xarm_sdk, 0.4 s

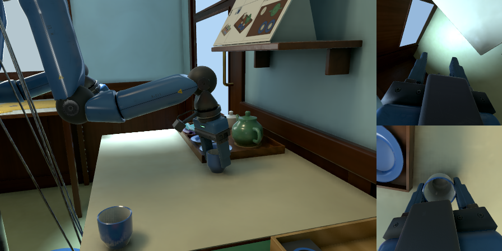R 416 -444 796, 21 -3 -98, -12 -99 0, 60. L 412 176 844, 55 0 -83, -83 0 -55, 50. Base. Camera -141 -984 1088, 63 74 -24, 76 -65 -3
right.set_servo_cartesian([416.5, -444.1, 796.3, 179.9, -12.0, -7.0])
right.set_gripper_position(544)
left.set_servo_cartesian([412.2, 175.8, 843.8, -146.5, 0.0, -89.7])
left.set_gripper_position(452)
base.move(0.0, 0.0, 0.0)

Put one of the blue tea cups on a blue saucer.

right.set_servo_cartesian([422.8, -435.6, 822.5, 179.9, -12.0, -8.5])
right.set_gripper_position(453)
left.set_servo_cartesian([412.3, 175.8, 843.8, -146.6, 0.0, -89.8])
